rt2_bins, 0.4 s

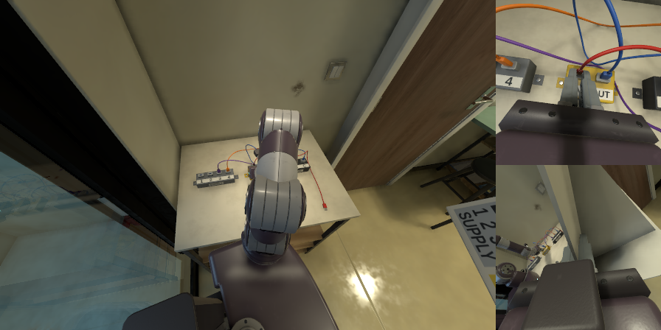R 467 -265 333, 43 88 -22, 72 -48 -49, 7. L 171 539 68, 5 74 -67, 98 -16 -10, 10. Base. Head 70 52. Camera -33 71 743, 21 58 -79, 94 -34 0

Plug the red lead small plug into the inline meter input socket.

0 128 128 128 128 128 128 255 132 129 129 113 126 129 254 128 128 128 128 128
